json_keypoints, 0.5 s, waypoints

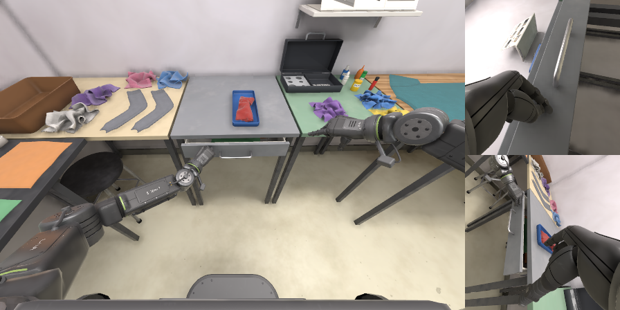R 498 -289 913, 42 1 -91, 44 87 21, 60, tips 13 -10 103, 13 88 104, 5 37 62, -9 34 55, -18 33 50. L 627 101 714, 83 0 -56, -40 71 -59, 0, tips 9 -48 97, 17 -34 102, 5 -37 55, -8 -35 50, -18 -34 45. Base. Head 0 49. Camera 128 -2 1268, 66 0 -75, 0 -100 0
{"right": {"points": [447.6, -289.6, 1021.6, 480.5, -324.0, 904.3, 515.9, -254.0, 921.2], "thumb": [12.6, -10.4, 103.3], "index": [12.7, 87.8, 104.2], "middle": [5.4, 37.0, 62.2], "ring": [-8.7, 34.3, 55.0], "little": [-18.2, 33.3, 49.5]}, "left": {"points": [527.6, 100.0, 781.4, 623.1, 107.6, 708.5, 631.1, 93.5, 720.2], "thumb": [9.1, -47.8, 97.4], "index": [16.9, -33.8, 101.8], "middle": [5.0, -37.4, 55.3], "ring": [-8.5, -35.0, 49.8], "little": [-18.4, -34.0, 45.1]}, "base": [0.0, 0.0, 0.000], "head": [0.001, 0.852]}

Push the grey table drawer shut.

{"right": {"points": [448.8, -289.2, 1021.1, 481.6, -323.5, 903.9, 516.8, -253.9, 920.5], "thumb": [12.7, -9.5, 103.4], "index": [12.7, 89.5, 104.0], "middle": [5.4, 37.0, 61.6], "ring": [-8.7, 34.0, 54.2], "little": [-17.9, 33.3, 49.4]}, "left": {"points": [541.1, 101.6, 780.2, 636.4, 109.7, 707.0, 644.4, 95.6, 718.7], "thumb": [9.7, -37.3, 102.6], "index": [18.9, -39.8, 103.8], "middle": [5.0, -36.7, 57.0], "ring": [-8.6, -35.5, 50.3], "little": [-17.4, -34.0, 46.1]}, "base": [0.0, 0.2, 0.001]}
